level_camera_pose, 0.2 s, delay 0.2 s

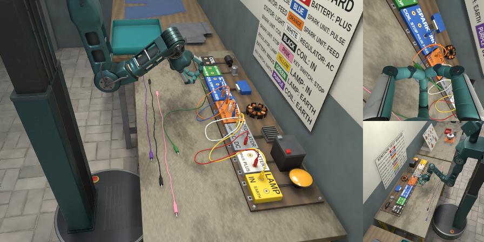R 73 603 984, 58 80 18, 59 -25 -77, 1, tips 0 -6 133, 9 5 137, -9 5 137. Base. Camera 755, 2 65 76, 100 -3 0
R518651496558580518559475423001t500500500i500500500m500500500 B500500500

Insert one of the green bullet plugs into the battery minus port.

R527650481572569508556448435000t500508495i483490485m517490485
